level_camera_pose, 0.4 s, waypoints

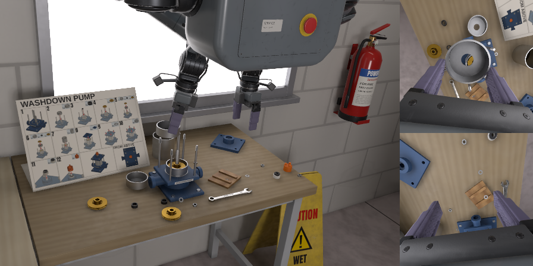R 213 584 1380, 1 100 0, 48 0 -88, 94. L -37 536 1195, -21 98 0, -1 0 100, 75. Base. Camera 1570, 4 42 91, 100 -9 0
R553646595501600500548500412094 L491634549479598500499500600075 B500500500

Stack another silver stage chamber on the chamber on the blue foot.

L499632559479598504519500598071
